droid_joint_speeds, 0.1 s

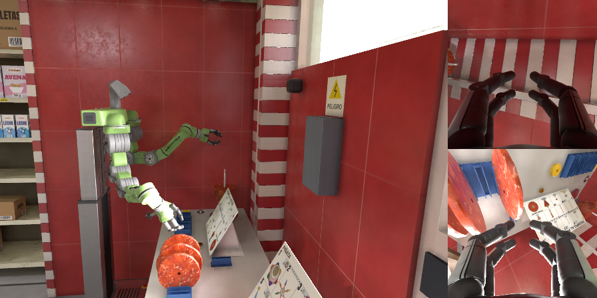R joints 63 5 60 42 106 -151 -70, 419 -520 279, 47 45 -76, -5 87 49, 24, tips 18 -20 147, 18 20 147, -18 20 146, -18 -20 146. L joints -20 -7 88 54 -21 -88 -123, 667 169 590, 87 43 -26, 23 11 97, 23, tips 19 19 146, 18 -20 147, -18 -20 147, -18 20 147. Torso joints 774. Base. Camera 484 -1811 864, 11 98 -17, 99 -11 1

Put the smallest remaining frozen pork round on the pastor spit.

[0.36, 0.27, -0.45, 0.28, -0.36, 0.11, -0.73, 0.81, 0.000, 0.000, 0.000, 0.000, 0.000, 0.000, 0.000, 0.000, 0.000, 0.000, 0.000, 0.000, 0.00, 0.00, 0.00, 0.00, 0.00, 0.00, 0.00, 0.82, 0.000, 0.000, 0.000, 0.000, 0.000, 0.000, 0.000, 0.000, 0.000, 0.000, 0.000, 0.000, 0.000, 0.000, 0.000, 0.00]
